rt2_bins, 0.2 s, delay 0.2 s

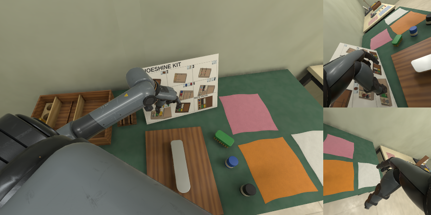R 461 -520 333, 0 0 -100, 100 0 0, 96, tips 17 -13 122, 29 106 123, 6 107 125, -18 107 121. L 457 191 181, 0 0 -100, -76 65 0, 48, tips 17 -3 124, 28 -90 125, 6 -44 75, -13 -40 67. Base. Head 29 56. Camera 112 34 746, 49 27 -83, 48 -88 0

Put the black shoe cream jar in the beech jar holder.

0 128 128 128 128 128 128 0 128 128 128 128 128 128 128 128 128 128 128 128 127 97 125 128 128 116 126 128 128 128 128 128 128 128 128 128 128 128 128 128 128 128 128 128
